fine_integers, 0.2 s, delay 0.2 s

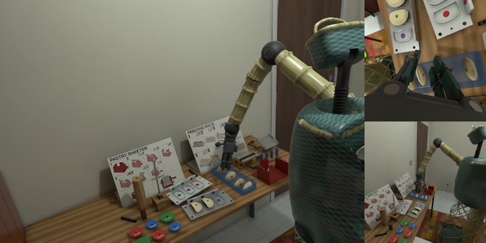R 661 68 141, -12 35 -93, 84 -46 -28, 32. Base. Camera -506 886 1046, 83 -41 -39, -48 -87 -11
66064,6831,14083,-24073,-13708,-1013,3212,0,0,0

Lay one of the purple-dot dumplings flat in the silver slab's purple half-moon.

67909,4432,12246,-22624,-17834,-1534,3213,10,2,0
